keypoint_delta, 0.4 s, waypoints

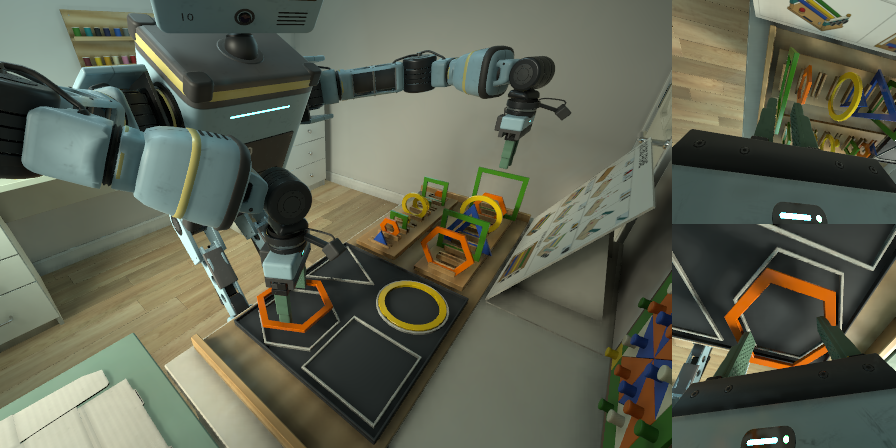R -80 409 416, 0 100 -1, -17 -1 -99, 84. L 441 280 774, 0 100 0, -65 0 -76, 20. Base. Camera 1253, 0 51 86, 100 1 0

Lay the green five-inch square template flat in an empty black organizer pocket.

R502502499501501502499499494 L500502500500500500500500500
